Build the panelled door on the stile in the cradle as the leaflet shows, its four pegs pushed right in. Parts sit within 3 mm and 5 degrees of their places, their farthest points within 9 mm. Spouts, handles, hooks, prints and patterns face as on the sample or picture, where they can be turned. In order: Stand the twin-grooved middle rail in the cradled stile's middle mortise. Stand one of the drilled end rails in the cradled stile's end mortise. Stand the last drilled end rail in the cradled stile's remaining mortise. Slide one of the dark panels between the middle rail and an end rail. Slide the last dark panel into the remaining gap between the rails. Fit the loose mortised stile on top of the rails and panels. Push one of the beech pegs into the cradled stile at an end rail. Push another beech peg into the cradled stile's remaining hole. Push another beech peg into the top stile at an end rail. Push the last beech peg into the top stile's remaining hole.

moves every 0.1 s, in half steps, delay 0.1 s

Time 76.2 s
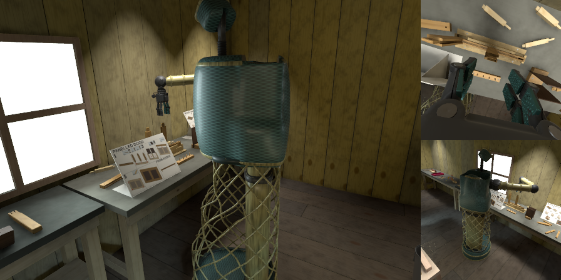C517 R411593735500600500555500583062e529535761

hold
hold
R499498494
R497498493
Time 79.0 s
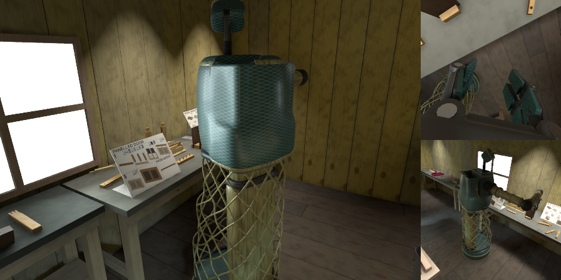C517 R555593773500600500597500523062e657535712

R489498496
hold
hold
hold
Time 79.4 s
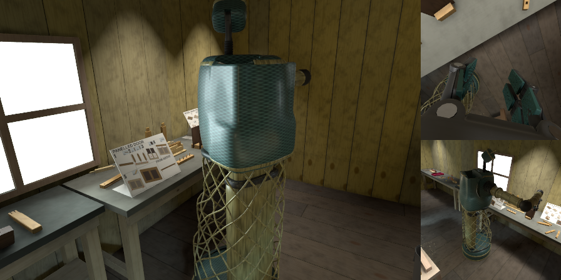C517 R558593773500600500598500521062e659534710

hold
hold
hold
hold
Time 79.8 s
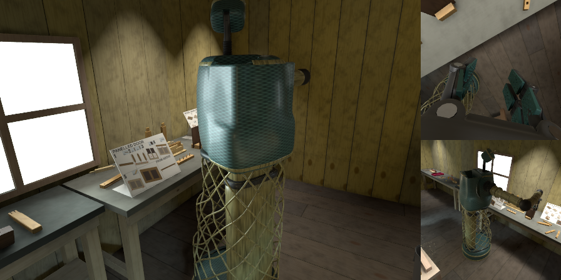C517 R557593772500600500598500521062e660534710

hold
hold
E510500
E534500
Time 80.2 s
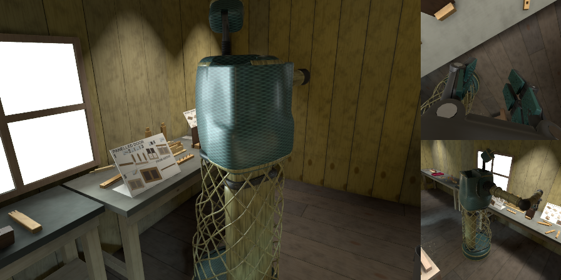C517 R558593772500600500598500521062e660535709

E567499
E599498
E620498
E625497
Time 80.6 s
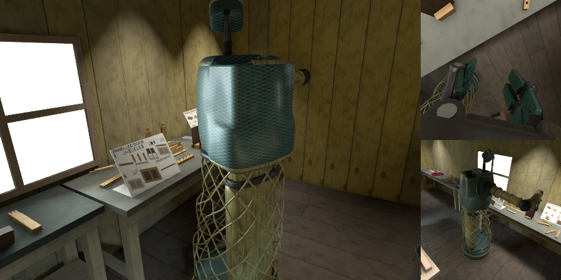C517 R558593773500600500598500521062e660534709

E613498
E586498
hold
hold
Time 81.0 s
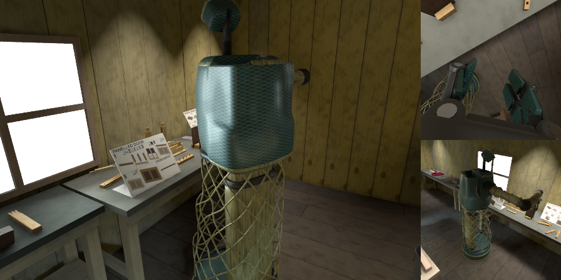C517 R557593772500600500598500521062e660534709

hold
hold
hold
hold
